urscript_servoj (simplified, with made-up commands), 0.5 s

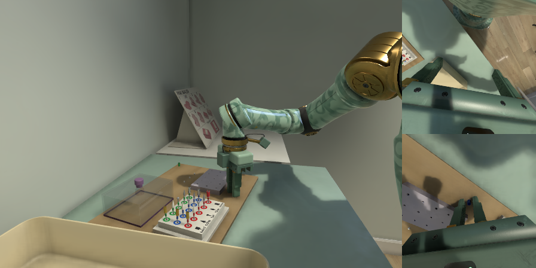R joints -27 51 37 128 106 -126 55, 282 -467 23, 0 1 -100, 0 100 1, 17. L joints 134 13 -81 119 -88 107 -106, 285 1 319, 0 0 -100, 0 100 0, 110. Torso joints 249. Base. Camera 611 65 335, -39 -89 -24, -92 40 0
right: servoj([-0.4769, 0.8945, 0.6413, 2.2314, 1.8493, -2.1934, 0.9627])
right: rq_move(215)
left: servoj([2.3418, 0.2245, -1.4084, 2.0713, -1.5422, 1.8691, -1.8527])
left: rq_move(0)
set_torso([0.249])
set_base([0.000, 0.000, 0.0000])

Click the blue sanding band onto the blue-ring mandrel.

right: servoj([-0.4760, 0.8911, 0.6380, 2.2315, 1.8433, -2.1906, 0.9598])
right: rq_move(255)
